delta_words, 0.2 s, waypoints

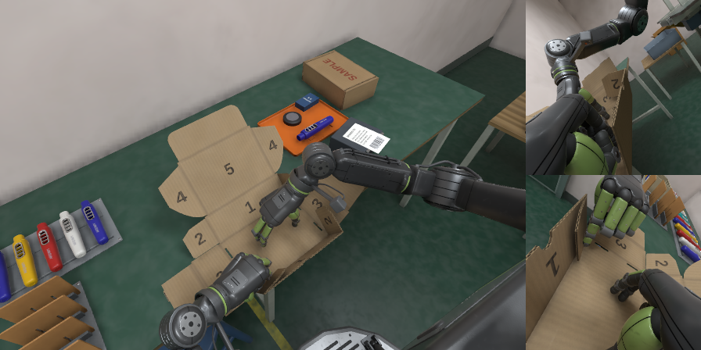R 20 678 377, -1 100 1, -87 0 -49, 80, tips 15 -1 125, 24 96 125, 6 92 124, -10 41 64, -21 39 58. L -13 666 255, 33 86 39, -62 50 -61, 0, tips 21 -44 80, 17 -48 124, 6 -43 75, -10 -40 66, -22 -39 60. Base. Camera 1445, -2 77 64, 100 3 0

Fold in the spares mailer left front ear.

R right 3 down 9 tipright 1 open 3t500499500i500499500m501504501r500500499l501500499 L left 4 up 8 near 1 tipaway 0t501499500i500499501m501500500r500500500l500500501 B500500500
